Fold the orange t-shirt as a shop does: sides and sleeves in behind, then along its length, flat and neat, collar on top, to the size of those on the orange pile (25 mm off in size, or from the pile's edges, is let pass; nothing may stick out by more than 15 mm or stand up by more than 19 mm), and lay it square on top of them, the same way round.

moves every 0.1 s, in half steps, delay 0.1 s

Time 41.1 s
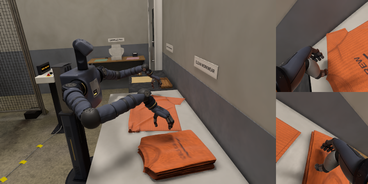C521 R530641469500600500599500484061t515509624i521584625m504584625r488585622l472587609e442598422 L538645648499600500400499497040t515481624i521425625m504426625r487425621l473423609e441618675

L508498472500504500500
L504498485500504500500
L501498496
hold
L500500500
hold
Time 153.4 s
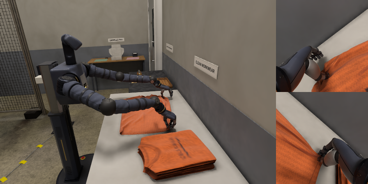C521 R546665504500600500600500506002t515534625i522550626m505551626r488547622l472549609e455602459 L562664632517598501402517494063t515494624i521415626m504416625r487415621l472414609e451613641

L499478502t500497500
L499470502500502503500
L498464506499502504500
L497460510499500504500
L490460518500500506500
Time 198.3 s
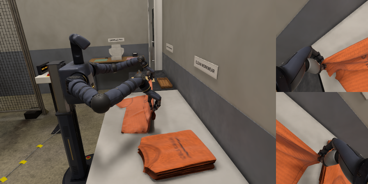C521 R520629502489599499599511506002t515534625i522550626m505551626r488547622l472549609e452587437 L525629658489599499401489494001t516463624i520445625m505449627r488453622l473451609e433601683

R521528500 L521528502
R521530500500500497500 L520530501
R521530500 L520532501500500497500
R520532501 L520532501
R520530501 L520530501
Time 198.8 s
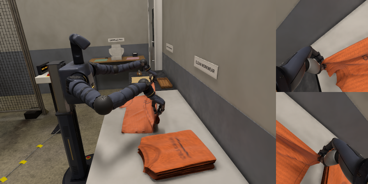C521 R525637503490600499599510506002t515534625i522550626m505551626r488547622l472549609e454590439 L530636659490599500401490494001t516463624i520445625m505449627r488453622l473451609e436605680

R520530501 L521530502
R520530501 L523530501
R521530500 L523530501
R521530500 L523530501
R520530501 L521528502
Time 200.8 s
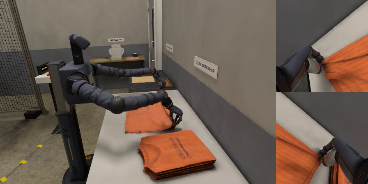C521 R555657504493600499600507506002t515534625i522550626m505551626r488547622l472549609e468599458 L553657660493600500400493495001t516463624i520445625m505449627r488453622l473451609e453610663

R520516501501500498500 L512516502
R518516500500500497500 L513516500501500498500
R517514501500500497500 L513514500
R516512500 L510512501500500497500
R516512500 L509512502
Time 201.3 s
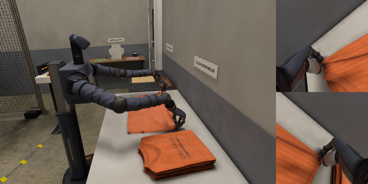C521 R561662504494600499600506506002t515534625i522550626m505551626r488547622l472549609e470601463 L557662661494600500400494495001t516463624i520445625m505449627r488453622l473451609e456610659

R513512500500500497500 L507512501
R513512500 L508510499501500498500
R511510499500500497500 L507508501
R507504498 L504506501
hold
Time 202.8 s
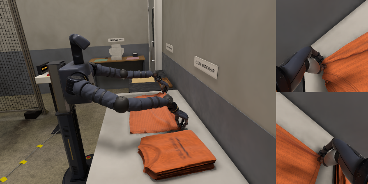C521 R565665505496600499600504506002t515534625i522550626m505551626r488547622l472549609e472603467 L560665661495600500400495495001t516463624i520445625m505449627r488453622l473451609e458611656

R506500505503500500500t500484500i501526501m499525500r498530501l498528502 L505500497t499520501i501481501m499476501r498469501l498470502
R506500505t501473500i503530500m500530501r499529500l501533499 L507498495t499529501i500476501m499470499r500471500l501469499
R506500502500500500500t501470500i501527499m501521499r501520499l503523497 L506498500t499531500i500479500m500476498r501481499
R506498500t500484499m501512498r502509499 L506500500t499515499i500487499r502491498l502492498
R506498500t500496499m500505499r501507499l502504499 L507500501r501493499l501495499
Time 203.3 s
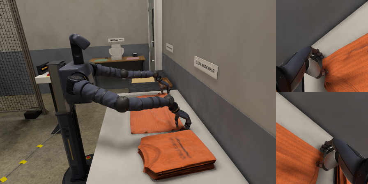C521 R567665506496600500600504506051t515513625i521579626m504580626r486578623l471583610e473603469 L561665660496600500400496494050t516486625i521421626m504420626r486422623l471418610e460610654

R507500501 L508498499
R507500501 L507498501r500497500
R506498502 L506498500
R504494501 L506494500
R503490500 L504490501
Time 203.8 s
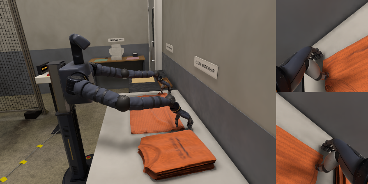C521 R569665506496600500600504506061t515509624i521584625m504585625r487585622l473587609e474603471 L563665660496600499400496494060t514491624i521415625m504416625r487415622l472413610e462608651

R501484498 L502482501
R498476499 L498476499
R493464499 L492464501
R483454499 L482456500
R463450497500500497500 L463452500500500494500e453508568
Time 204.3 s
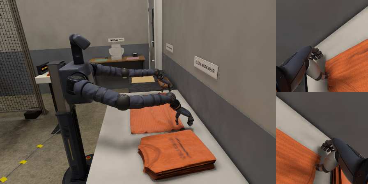C521 R569661506496600500600504506061t515509624i521584625m504585625r487585622l473587609e474600469 L563660660496600500400496494060t514491624i521415625m504416625r487415622l472413610e462607653

R447452495501500493500 L446452499499500492500e433512582
R430458493 L426460498500500494500e427510580
R414466493 L414466496
R407476492500500500500 L406476497
R404484492 L403484497
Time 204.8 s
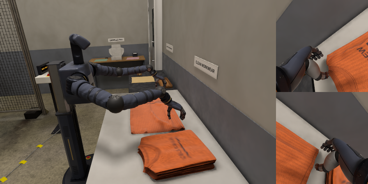C521 R553647504500600500600500505061t515509624i521584625m504585625r487585622l473587609e465596452 L547647660501600500400501494060t514491624i521415625m504416625r487415622l472413610e444609673

R401492493 L400490497
R400496494 L402494495
R407500495 L407500495
R417502496 L416504494
R430506496 L431506494
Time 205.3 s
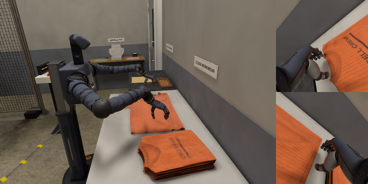C521 R526645502501600500600499505061t515509624i521584625m504585625r487585622l473587609e451594437 L520645659501600500400501494060t514491624i521415625m504416625r487415622l472413610e421606687

R444506498 L446506496
R469504500 L469504497
R490502499 L490502499
hold
L502500501
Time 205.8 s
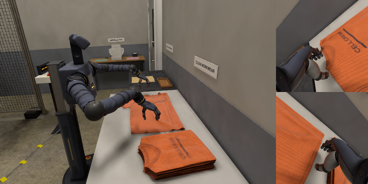C521 R514646502501600500600499505061t515509624i521584625m504585625r487585622l473587609e444594432 L508646658501600500400501494060t514491624i521415625m504416625r487415622l472413610e411601692

hold
hold
hold
hold
L502500501
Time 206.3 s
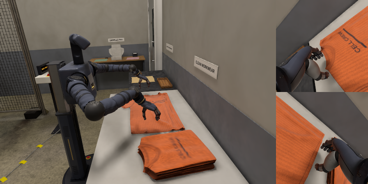C521 R514646502500600500600500505061t515509624i521584625m504585625r487585622l473587609e444594432 L508646658501600500400501494060t514491624i521415625m504416625r487415622l472413610e411601692

hold
hold
R492506501e498494499 L488506498
R485512503 L477512496
R479518503 L473518495
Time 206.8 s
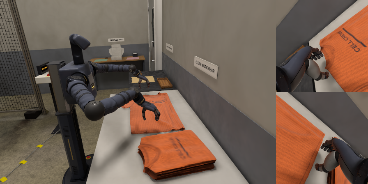C521 R513647502500600500600500506061t515509624i521584625m504585625r487585622l473587609e444593432 L507647658500600500400500494060t514491624i521415625m504416625r487415622l472413610e410601692

R476524503 L473522495
R478528505 L473528495502502501500
R482530503499500502500 L473532495
R482534503 L478534495
R485534503 L481534497
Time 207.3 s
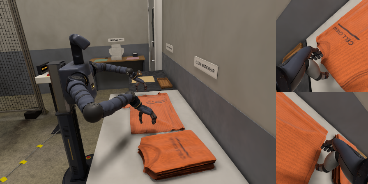C521 R507654503500600500600500506061t515509624i521584625m504585625r487585622l473587609e442595431 L499654656500600501400500495060t514491624i521415625m504416625r487415622l472413610e405598694

R486534501 L485534496
R489534501 L488532495
R493532499 L493530496
R497524500 L494526498
R497514500 L496516499
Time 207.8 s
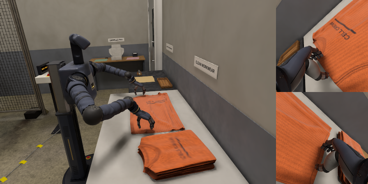C521 R504663503500600500600501506061t515509624i521584625m504585625r487585622l473587609e441599432 L496663655500600500400500495060t514491624i521415625m504416625r487415622l472413610e403599694

hold
hold
hold
R500502500 L502502501
R502506501 L503506500
R502510501 L503508500
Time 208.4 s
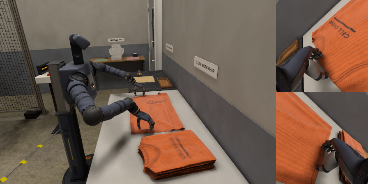C521 R504665503500600500600500506061t515509624i521584625m504585625r487585622l473587609e441600432 L496665655500600500400500495060t514491624i521415625m504416625r487415622l472413610e403600694

R500512500501500498500 L502510501
R500512500 L500510500
R500510500 L498510499
R500508500 L500508500
R500506500 L500506500
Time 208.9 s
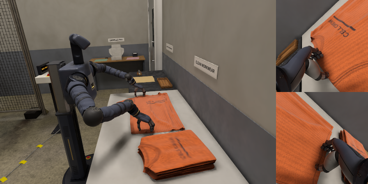C521 R504668503500600500600500506061t515509624i521584625m504585625r487585622l473587609e441601432 L496668655500600500400500495060t514491624i521415625m504416625r487415622l472413610e403601693

R500506500 L500506500
R500506500 L500506500
L500502500499500502500
L500502500
hold
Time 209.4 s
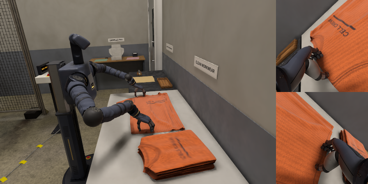C521 R504668503501600500600499506061t515509624i521584625m504584625r487585622l473587609e441602432 L496668655500600500400500495060t514491624i521415625m504416625r487415622l472413610e403602693

hold
L500504500i500501501
R500506500t501500501 L500506500m500499501
R500508500
L500508500
Rt501501500 L500510500
Rm501500500
hold
R500510500 Li500500499
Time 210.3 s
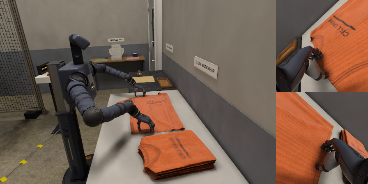C521 R504669503501600500600499506061t515509624i521584625m504584625r487585622l473587609e441602432 L496668655501600500400501495060t514491624i521416626m504416625r487415622l472413610e403602693

hold
Rm500500501 Lm499498500
Lt501499500
hold
Lm500498501
R500508500t500505500i500495500m500495500r500495500l500496500 L502508501t500494501i500506501m500504501r500505500l500504500
R503508500 L504510501t500494500
R506510500i500495500r500495500l500496500 L506510500m500505500r500505500
R506508500t500505500i500495500m500495500r500495500l500496500 L504510501t500496500i500505500m500505500r500505500l500503500
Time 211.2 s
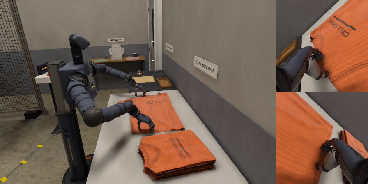C521 R505669503501600500600499506056t515510624i521581625m504581625r487581622l473583609e442602432 L497669655501600500400501495054t515488625i521418626m504418625r487419622l472417610e404602693

R506508500i500495500m500495500r500495500 L504510501t500496500i500505500m500505500r500505500l500504500
R506508500t500505500i500495500r500495500l500496500 L504510501i500505500m500505500r500505500
R506508500t500505500i500495500m500495500r500495500l500496500 L504510501t500496500i500506500m500505500r500506500l500503500
R506508500i500495500m500496500r500495500 L504510501t500496500i500506500m500505500r500506500l500504500
R506508500t500505500i500495500m500496500r500495500l500496500 L504510501t500496500i500506500m500505500r500506500
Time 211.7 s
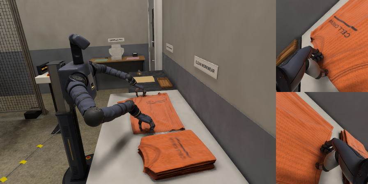C521 R506669503501600500600499506046t515514624i521574625m504574625r487573622l473577609e442602433 L499668655501600500400501495042t515482624i521425626m504426625r488427622l472422610e405603693

R507508501t501505500i500495500m500496500r500495500l500496500 Lt500496500i500506500m500504500r500506500l500504500
R507508501t501506500i500495500m500496501r500495500 L503510500t500496500i500506500m500504500r500506500l500504500
R506508500t501506500i500495500m500496501r500495500l500496500 L504510501t500495500i500506500m500504500r500506500l500504500
R506510500t500506500i500495500m500496500r500495500l500496500 L504510501t500495500i500506500m500504501r500506500l500505500
R506510500t500506500i500495500m500495500r500494500l500496500 L504510501t500495500i500506500m500504501r500506500l500505500
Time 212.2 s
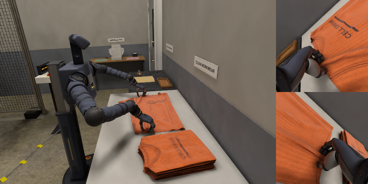C521 R508669504501600500600499506034t515518625i521567626m504568625r487566622l473572609e443602433 L500668655501600500400501495029t515477625i521432626m504433625r488436622l472428610e405604692

R506510500t500506500i500494500m500495500r500494500l500495500 L504510501t500495500i500506500m500505500r500506500l501506500
R506508500t500507500i500494500m500496500r500494500l500495500 L504510501t500495500i500507500m500506500r500506500l501506500
R506508500t500507500i500494500m500495500r500494500l500495500 L504510501t500495500i500507500m500505500r500506500l500506500
R507508501t500507499i500494499m500495500r500494500l500494500 L504510501t500495500i500507500m500505500r500506499l500506500
R507508501t500508499i500494499r500494500l500494500 L504510501t499494500i500507500m500505500r500506499l500506500
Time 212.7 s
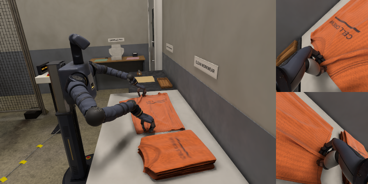C521 R509668504500600500600500506021t514524625i521560626m504560625r487557622l473564609e444602434 L501668656501600500400501495014t516470625i521441626m504440625r487446622l472437610e407605692

R506508500t501507500i500494500m500496500r500494500l500494500 L504510501t499494500i500507499m500505500r500506500l500506500
R507506498m500496500r500494500l500494500 L503510500t500494500i500508499m500505500l500506500
R508506499t500505500i500495500m500496500r500495500l500494500 L503510500t500493500i500507499m500505500r500503500l500506500
R506508500t500507499i500494499m500496500l500494500 L503510500t500492499i500506498m500505500l500506500
Rt500508499i500495499m500496500l500494500 Lt500496499m500506500l500505499
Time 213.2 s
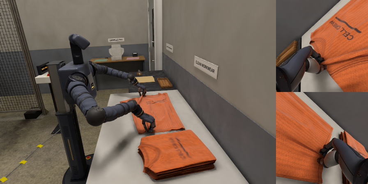C521 R510668504500600500600500506008t515530625i521552626m504554625r487548622l472555610e445602434 L503668656500600500400500495003t515466626i521448626m504447626r487452622l472447610e408606691

Rt500503500i500495499m500496501l500495500 Lt500494498i500503499m500504499
Rm500495500 Lt501482494i499508497m501503498
Rm500495500 Lt503470489i499514495m501505497
Rt501517496i499493498m500497498 Lt504463484i498518492m501507496
Rt503528490i498488495m500494496
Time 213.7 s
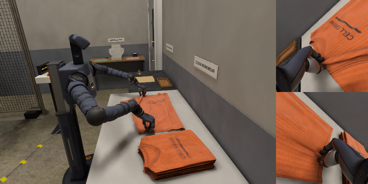C521 R511668504501600500600499506004t515531625i522549625m504549626r487547622l472549610e445602435 L503668656500600500400500495001t516465626i523449626m504449625r487453622l472451609e408606691

Rt504537485i497483492m500492495 Lt503463484i496518492
Rt504535485
L502508501
R505500497t504535485 L503502503m500509495
R508492496499500502500 L506494505i496520491
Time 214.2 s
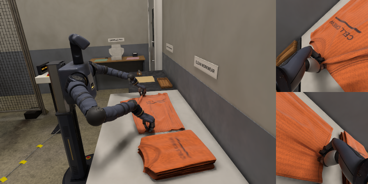C521 R510668504500600500600500506001t515534625i522549625m502550625r487547622l472549610e445602435 L503668656500600500400500495000t516464626i523448626m504449626r487453622l472451609e408606691

R511484496m503490495 L509484505
R510476498 L509476505
R510474498 L510474503
R513474498 L512474505
R517474499 L516474503
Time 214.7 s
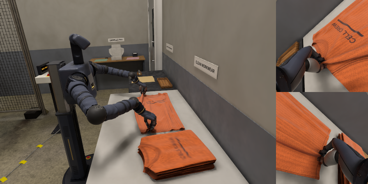C521 R513663503500600500600500506001t516534625i522549625m507551626r487547622l472549610e445600434 L505663657499600500400499495000t516464626i523448626m503449625r487453622l472451609e409605691

R518472500 L517474501
R517472501 L517472501t503463483
R520472501 L520470501
R524472502 L523472501
R527472502 L527472502
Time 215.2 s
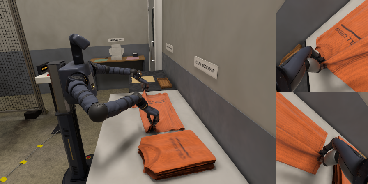C521 R518656503500600500600500506001t516534625i522549625m507551626r487547622l472549610e447598435 L509656657500600500400499495000t516463626i523448626m503449625r487453622l472451609e412605691

R528470500 L528470500
R528470500 L528470500
R530470502 L530470502
R530470502 L531468503501498498500
R530468502 L530468502
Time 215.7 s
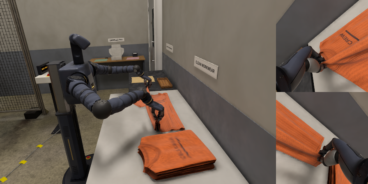C521 R527647504500600500600500506001t516534625i522549625m507551626r487547622l472549610e452595438 L518647658499600500400499494000t516463626i523448626m503449625r487453622l472451609e419607688

R530468502 L530468502
R530468502 L530468502
R530468502 L530468502
R530468502 L531468500
R533468502 L533470502
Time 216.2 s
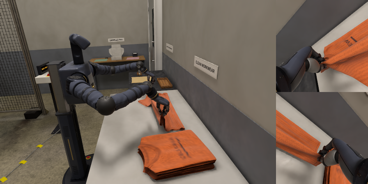C521 R535638504500600500600500506001t516534625i522549625m507551626r487547622l472549610e456592442 L527638658500600500400500494000t516463626i523448626m503449625r487453622l472451609e428607684

R533470502 L531470503
R531468500 L530470502
R530470502 L530468502
R530470502 L530468502
R530470502 L530470502
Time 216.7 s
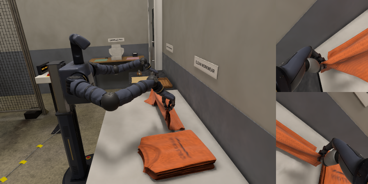C521 R544630505500600500600500506001t516534625i522549625m507551626r487547622l472549610e461589446 L536630659500600500400500494000t516463626i523448626m503449625r487453622l472451609e437605680

R530470502 L530472502
R527470502 L527470502
R526472501 L526470501
R526472501 L526472501
R526472501 L524472502
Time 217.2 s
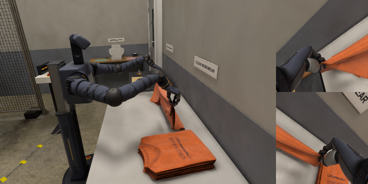C521 R552622505500600500600500506001t516534625i522549625m507551626r487547622l472549610e466586452 L544622659500600500400500494000t516463626i523448626m503449625r487453622l472451609e445601675

R523474501 L523474501
R521474502 L521474502
R520476501 L520474501
R518476500 L520476501
R518478500 L517478501
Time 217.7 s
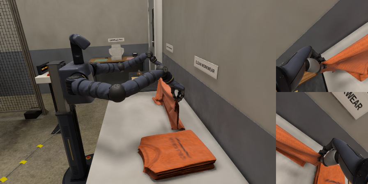C521 R558615506500600500600500506001t516534625i522549625m507551626r487547622l472549610e470582457 L550615660500600500400500494000t516463626i523448626m503449625r487453622l472451609e452596670

R516480500 L516480500
R514482502 L514482502
R513482500 L513484500
R507488501 L507490501
hold
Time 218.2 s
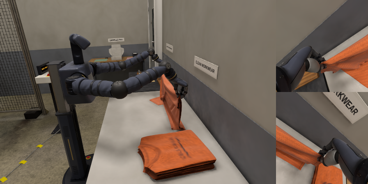C521 R563610506500600500600500506001t516534625i522549625m507551626r487547622l472549610e472580462 L554610660500600500400500494000t516463626i523448626m503449625r487453622l472451609e456592666

hold
hold
hold
hold
hold
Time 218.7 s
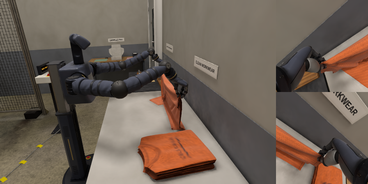C521 R563610506500600500600500506001t516534625i522549625m507551626r487547622l472549610e472579462 L554610660500600500400500494000t516463626i523448626m503449625r487453622l472451609e457592665

hold
hold
hold
hold
hold
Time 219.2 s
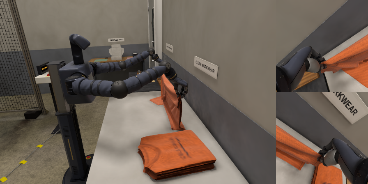C521 R563610506500600500600500506001t516534625i522549625m507551626r487547622l472549610e472579462 L554610660500600500400500494000t516463626i523448626m503449625r487453622l472451609e457592665

hold
hold
hold
hold
hold
hold
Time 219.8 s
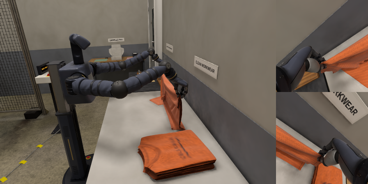C521 R563610506500600500600500506001t516534625i522549625m507551626r487547622l472549610e472579462 L554610660500600500400500494000t516463626i523448626m503449625r487453622l472451609e457592665

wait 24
R506504500 L506502500
R511508499 L511506499498502499500
R513510500 L514510499
R508510499 L511512499
R500512500 L503512500
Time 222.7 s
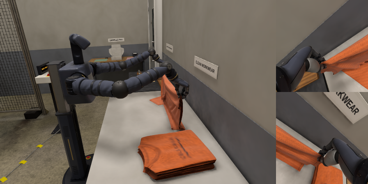C521 R565611506500600500600500506001t516534625i522549625m507551626r487547622l472549610e473580463 L556611660500600500400500495000t516463626i523448626m503449625r487453622l472451609e458592664

R494514500 L493514499
R490516499 L487516500e487510515
R486518498 L486518501e485508518
R483518499 L484518500
R481514497 L483514499
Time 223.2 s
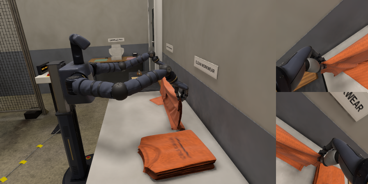C521 R564615506500600500600500506001t516534625i522549625m507551626r487547622l472549610e472582461 L555615660500600500400500495000t516463626i523448626m503449625r487453622l472451609e456594666

R480510499 L479510498
R479510498 L477508499
R474510499 L474508499
R473508498 L472508500
R471508497 L473508498
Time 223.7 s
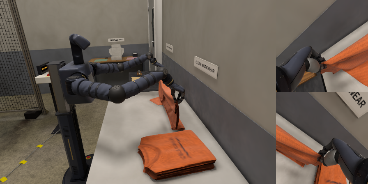C521 R557619506500600500600500506001t516534625i522549625m507551626r487547622l472549610e469584456 L549619659501600500400501495000t516463626i523448626m503449625r487453622l472451609e450598671

R471508497 L473508498
R473510498 L473510498
R474512499 L474514499
R477516499 L476516501
R479518498 L477518499
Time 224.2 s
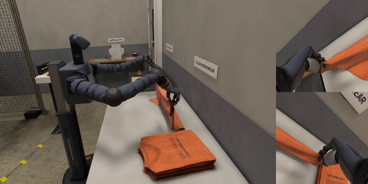C521 R550622505500600500600500506001t516534625i522549625m507551626r487547622l472549610e465586451 L542622659501600500400501495000t516463626i523448626m503449625r487453622l472451609e444601676

R477520499 L479520498
R477522499 L479522498
R479524498 L479524500
R480526499 L479524500
R480526499 L480526499
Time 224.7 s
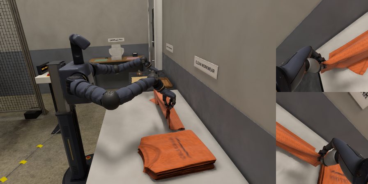C521 R544628505500600500600500506001t516534625i522549625m507551626r487547622l472549610e462588447 L536628659501600500400501495000t516463626i523448626m503449625r487453622l472451609e438604680

R480526499 L480526499
R480526499 L480526499
R480526499 L480526499
R480528499 L480526499
R481528497 L482528500
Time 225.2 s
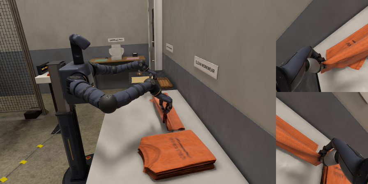C521 R538635504500600500600500506001t516534625i522549625m507551626r487547622l472549610e458591444 L530635658501600500400501495000t516463626i523448626m503449625r487453622l472451609e432606683

R481526497 L483528499
R483528499 L483528499
R483526499 L480528499
R480526499 L479526500499500502500
R477526499 L479526498
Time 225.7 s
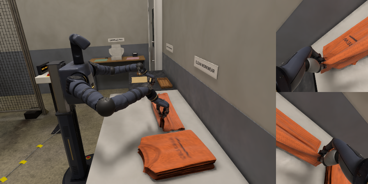C521 R533643504500600500600500506001t516534625i522549625m507551626r487547622l472549610e455594441 L525643658501600500400501495000t516463626i523448626m503449625r487453622l472451609e426608685

R477526499 L479526498
R477522499 L477522499
R476516498 L476516501
R473512498 L472512500
R470510498 L470508498
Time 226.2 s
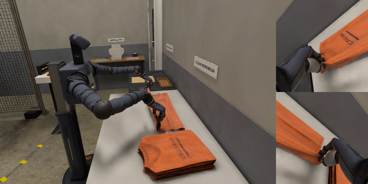C521 R528649504500600500600500506001t516534625i522549625m507551626r487547622l472549610e452596439 L520649658500600499400500495000t516463626i523448626m503449625r487453622l472451609e420608687

R470506498 L470506498501500498500
R470506498500500497500 L469506497500500497500
R470506498 L469506497500500497500
R469506497 L470506498
R470508498500500500500e486492488 L472508500500500497500
